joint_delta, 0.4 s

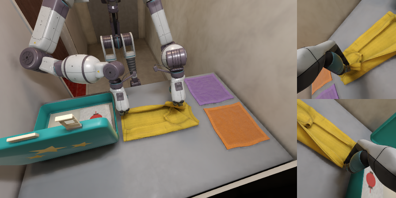R joints 56 37 -63 111 26 -88 65, 612 -91 41, -19 -4 -98, 98 -8 -18, 0, tips 21 47 154, 25 66 155, 9 56 78. L joints 39 17 -19 106 11 -98 9, 681 193 98, -17 20 -97, -97 13 20, 0, tips 21 -45 154, 25 -64 155, 9 -56 79. Torso joints 525. Base. Camera 1086 -107 690, -61 21 -76, 31 95 2

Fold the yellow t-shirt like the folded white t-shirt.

R505495503485516497490501t503529488i505472488m500500500 L515499507457541524463500t503472490i505526489m500500500
